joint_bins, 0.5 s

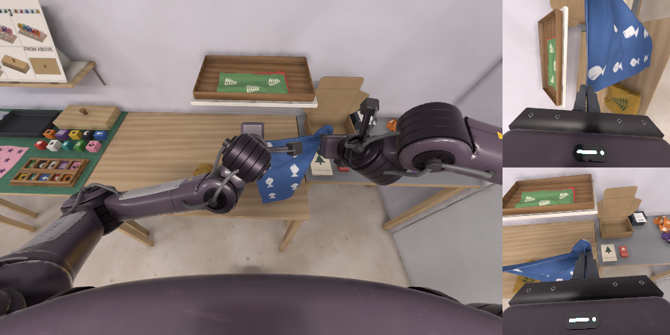R joints 93 71 -91 140 -66 -47 149, 491 -214 1260, 81 0 -59, 0 -100 0, 2. L joints 47 23 -74 125 39 -98 -52, 483 -16 1254, 76 -11 -64, -64 0 -77, 2. Torso joints 944. Base. Head 0 55. Camera 127 -2 1644, 57 0 -82, 0 -100 0

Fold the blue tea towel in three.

127 126 128 124 131 129 125 0 125 126 132 125 129 130 123 10 128 46 128 128 128 128
